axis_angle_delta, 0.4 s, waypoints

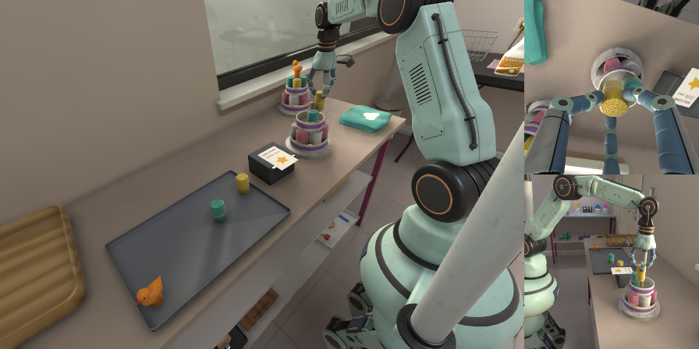R 499 -290 242, -1 0 -100, 28 96 0, 34, tips 0 -21 146, 24 12 146, -24 12 146. Base. Camera 9 504 595, 56 -52 -64, -71 -71 -5

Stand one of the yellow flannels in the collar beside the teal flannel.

position: 0.0 0.0 -3.8; rotation: -0.52 -0.85 0.06 0.1; gripper: 1.8; thumb: 0.0 1.0 -0.4; index: -1.0 -0.7 -0.4; middle: 0.9 -0.7 -0.4
